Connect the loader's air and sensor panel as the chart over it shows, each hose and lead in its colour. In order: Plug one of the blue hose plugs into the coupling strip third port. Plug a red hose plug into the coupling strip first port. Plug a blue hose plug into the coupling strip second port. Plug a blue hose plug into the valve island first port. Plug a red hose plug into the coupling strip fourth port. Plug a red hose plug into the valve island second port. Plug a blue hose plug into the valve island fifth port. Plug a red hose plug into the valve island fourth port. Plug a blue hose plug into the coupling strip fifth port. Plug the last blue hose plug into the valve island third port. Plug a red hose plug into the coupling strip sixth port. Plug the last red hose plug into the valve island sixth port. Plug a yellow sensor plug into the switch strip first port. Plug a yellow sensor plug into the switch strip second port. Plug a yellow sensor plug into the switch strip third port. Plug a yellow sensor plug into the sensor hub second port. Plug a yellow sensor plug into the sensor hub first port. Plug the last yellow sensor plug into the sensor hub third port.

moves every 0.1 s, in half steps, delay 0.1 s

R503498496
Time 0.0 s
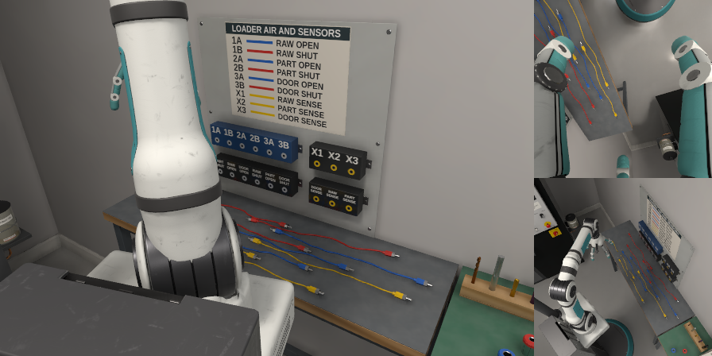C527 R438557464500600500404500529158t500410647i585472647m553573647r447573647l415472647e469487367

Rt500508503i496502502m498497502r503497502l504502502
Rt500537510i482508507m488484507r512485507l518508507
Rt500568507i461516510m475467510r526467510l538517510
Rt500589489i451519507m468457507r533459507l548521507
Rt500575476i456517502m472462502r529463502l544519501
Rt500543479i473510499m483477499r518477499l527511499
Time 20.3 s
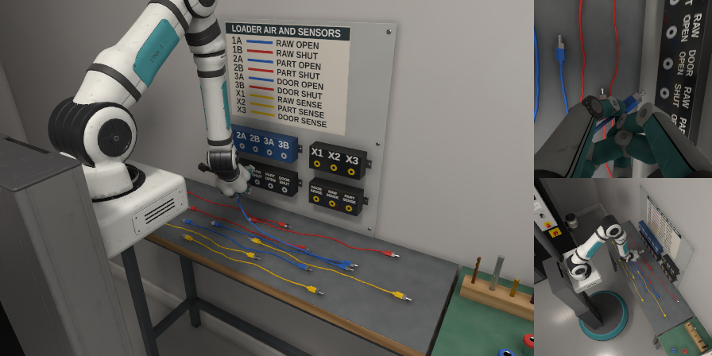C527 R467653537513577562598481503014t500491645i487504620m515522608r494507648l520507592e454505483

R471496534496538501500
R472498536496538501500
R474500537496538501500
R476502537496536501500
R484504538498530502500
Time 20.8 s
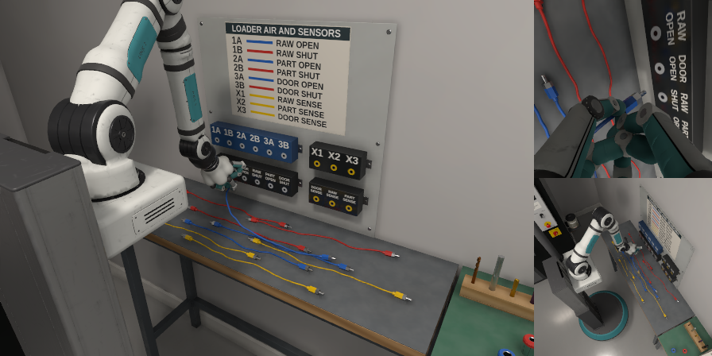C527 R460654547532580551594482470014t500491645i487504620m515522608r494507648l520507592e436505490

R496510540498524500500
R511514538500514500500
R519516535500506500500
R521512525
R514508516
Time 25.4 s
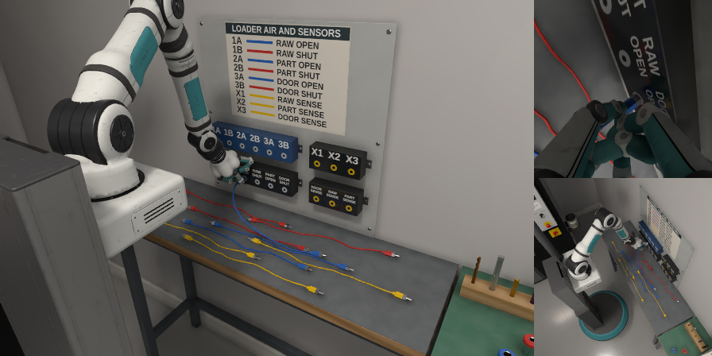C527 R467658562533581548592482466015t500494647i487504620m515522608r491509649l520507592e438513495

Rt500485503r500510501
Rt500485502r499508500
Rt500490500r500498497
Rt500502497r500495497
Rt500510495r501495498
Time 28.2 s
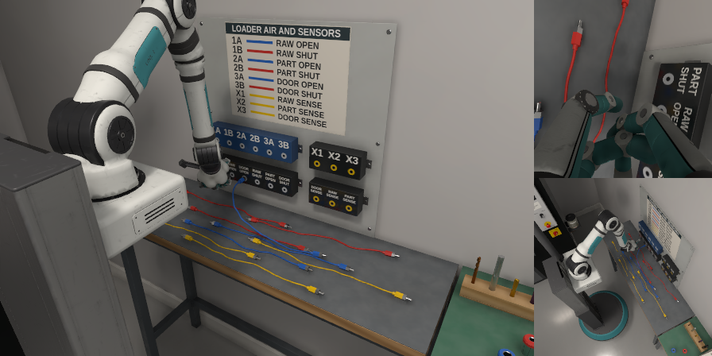C527 R447661557490575566590479538021t500486645i487504620m515522608r492511646l520507592e446515494

R474528500506462503500
R473528502506462503500
R476528500504462503500
R476528498504464503500
R478528497504464503500
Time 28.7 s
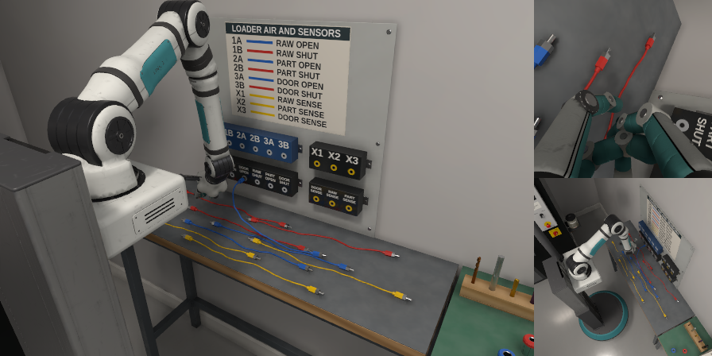C527 R439669558465571561572478566021t500486645i487504620m515522608r492511646l520507592e452526498

R482528495504462503500
R484526496504464503500
R484524496504468503500
R488518496502476502500
R493510495500486502500
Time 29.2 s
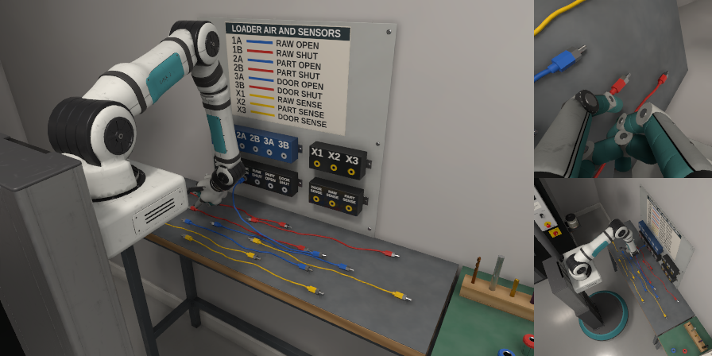C527 R433677557446569548547477585021t500486645i487504620m515522608r492511646l520507592e455537500

R497502495
R499500496502498500500
hold
R502498498500500500500
hold
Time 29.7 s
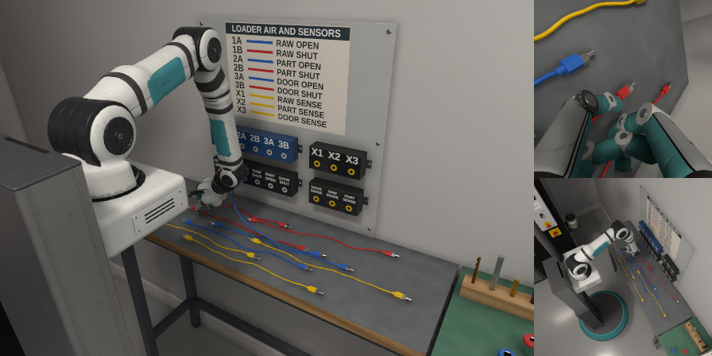C527 R432678556443568546543477587021t500486645i487504620m515522608r492511646l520507592e455538500

hold
R491510505500496500500
R484522514500494500500
R484528516500494500500
R486526512500494500500
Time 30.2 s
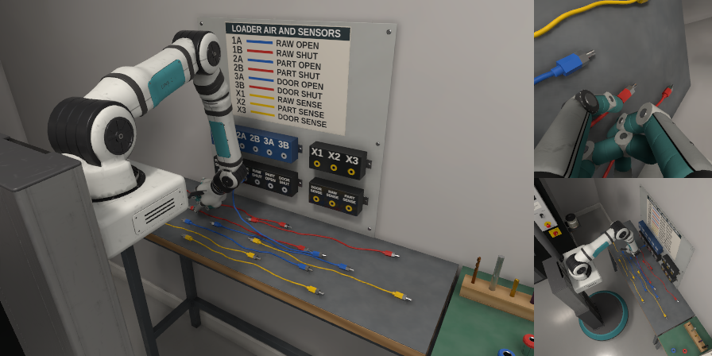C527 R430681559442568544540478589021t500486645i487504620m515522608r492511646l520507592e454543502

R489518508
R491508505
R494502499
R498500498
hold
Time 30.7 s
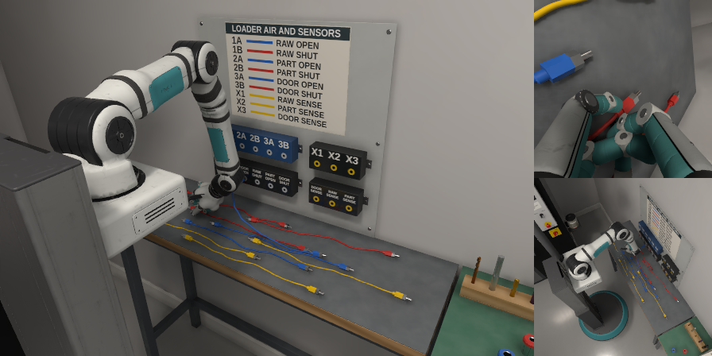C527 R428685561441568543539478590020t500486645i487504620m515522608r492511646l520507592e452546503

Rr499500501
Rr498500502
Rr497500502
R500498498r496501502
Rr495501501
Rr494502501
hold
Rr494503501
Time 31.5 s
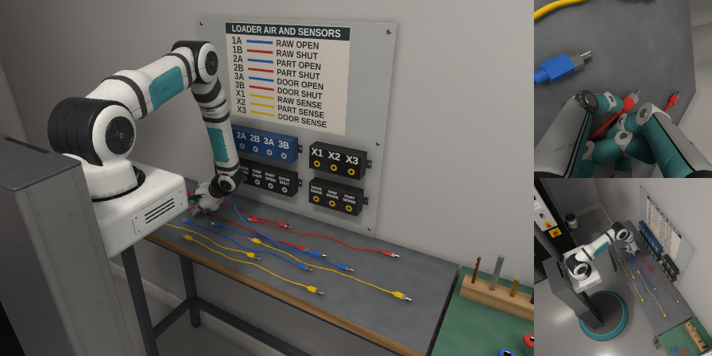C527 R428685561441568543539478590020t500486645i487504620m515522608r492511646l520507592e452546503

Rt500508500r500497501
Rr503492499
hold
Rt500509496r503492499
Rt500514491r503492498
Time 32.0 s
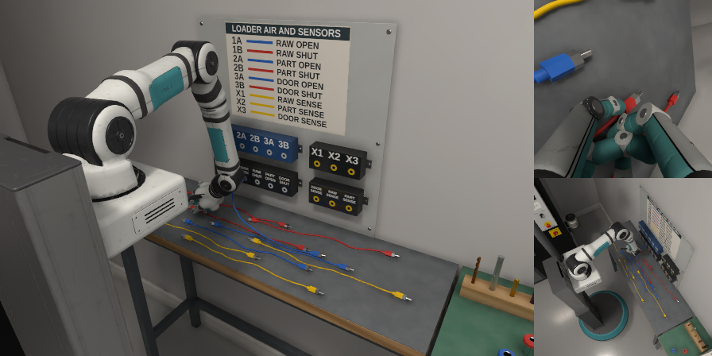C527 R428685561441568543539478589015t500491646i487504620m515522608r494509648l520507592e452546503

Rt500515490r504491497
Rr506486492
Rr506483490
Rt500510492
Rt500508493
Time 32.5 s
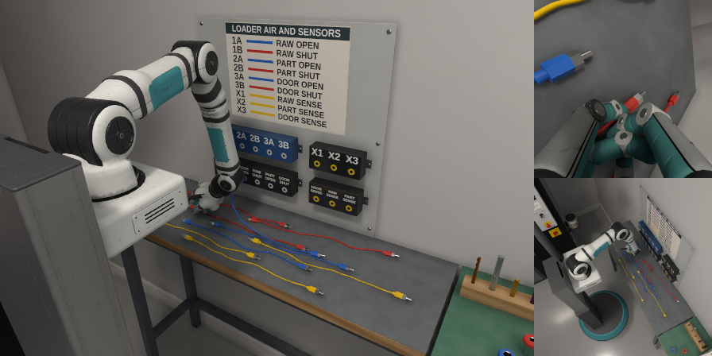C527 R428685561441568543539478590012t500496644i487504620m515522608r495511649l520507592e452546503

hold
hold
R500490498
R501478496500502500500
R501466496500508500500
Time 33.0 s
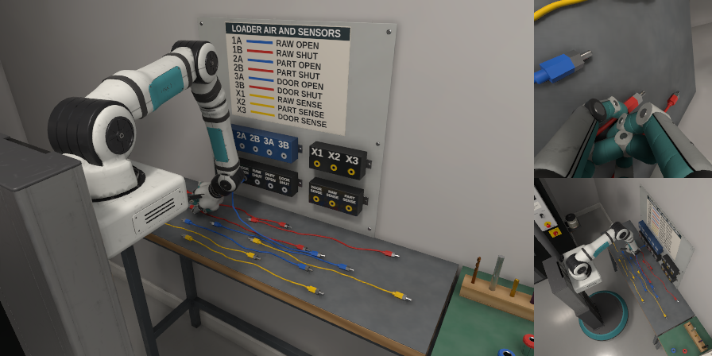C527 R428683561441568543539478589013t500495644i487504620m515522608r495510649l520507592e452544503

R501456496500514498500
R501450496498524498500
R502450498498532498500
R503454496498534498500
R501456496498536498500
